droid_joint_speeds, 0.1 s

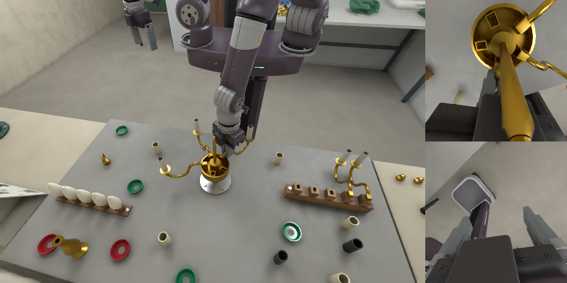R joints 88 -15 30 129 0 36 -60, 68 -406 325, 0 1 -100, -46 -89 -1, 94. L joints -29 42 28 88 -3 22 -6, 415 -2 130, 1 1 -100, -60 -80 -2, 9. Torso joints 824. Base. Camera 825 47 670, -63 -15 -76, -21 98 -3

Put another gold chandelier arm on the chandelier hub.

[-0.01, 0.00, 0.00, 0.00, 0.00, 0.00, 0.01, 0.00, 0.00, 0.04, 0.01, -0.03, 0.00, -0.02, 0.00, 1.00, 0.000, 0.000, 0.000, 0.00]
